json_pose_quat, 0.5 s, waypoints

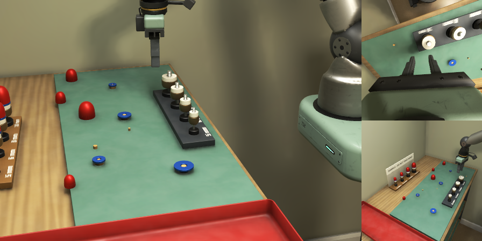R 470 -213 975, 0 0 -100, 20 98 0, 36. Camera 738 1160 1435, -22 -89 -41, -97 24 -1
{"arm": {"position": [0.470, -0.213, 0.975], "rotation": [0.000, -0.101, -0.995, -0.002], "gripper": 0.036}}

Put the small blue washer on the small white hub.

{"arm": {"position": [0.564, -0.305, 0.932]}}
